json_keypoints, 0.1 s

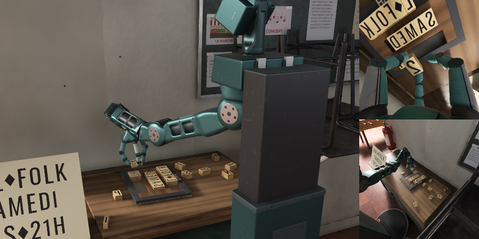R 613 135 130, -11 -11 -99, -39 92 -5, 49, tips 0 -35 152, 25 15 151, -30 17 153. Base. Camera -847 669 765, 86 -43 -28, -45 -89 1
{"arm": {"points": [626.8, 148.2, 248.9, 626.5, 103.5, 132.3, 599.5, 167.3, 128.5], "thumb": [0.0, -35.2, 152.5], "index": [25.1, 14.5, 151.1], "middle": [-30.0, 17.3, 152.7]}, "base": [0.0, 0.0, 0.000]}

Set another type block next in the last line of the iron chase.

{"arm": {"points": [625.8, 148.2, 235.8, 622.7, 110.0, 118.8, 601.5, 160.5, 115.8], "thumb": [0.0, -30.6, 151.5], "index": [24.7, 14.6, 151.1], "middle": [-24.3, 13.5, 150.9]}, "base": [0.2, 0.0, 0.000]}
